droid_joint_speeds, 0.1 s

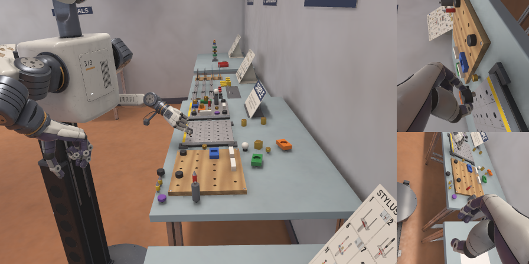R joints 62 113 -65 125 133 -67 -71, 295 -381 255, 0 1 -100, 26 97 0, 39, tips 15 20 124, 24 74 126, 6 74 125, -10 40 66, -22 39 59. L joints -51 12 23 138 55 -35 -97, 322 326 58, 68 39 -63, -53 85 -4, 13, tips 15 -28 124, 15 -66 125, 6 -45 63, -10 -43 56, -22 -42 51. Torso joints 790. Base. Camera 792 -872 589, -31 87 -39, 95 31 -5

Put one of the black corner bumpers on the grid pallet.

[0.00, 0.00, 0.00, 0.00, 0.00, 0.00, -0.01, 0.59, 0.000, 0.000, 0.000, 0.000, 0.000, 0.000, 0.000, 0.000, 0.000, 0.000, 0.000, 0.000, 0.000, 0.000, 0.000, -0.02, -0.03, -0.15, -0.18, 0.00, 0.28, -0.20, 1.00, 0.000, 0.000, 0.000, 0.000, 0.000, 0.000, 0.000, 0.000, 0.000, 0.000, 0.000, 0.000, 0.000, 0.000, 0.000, -0.001, 0.000, 0.000, 0.00]
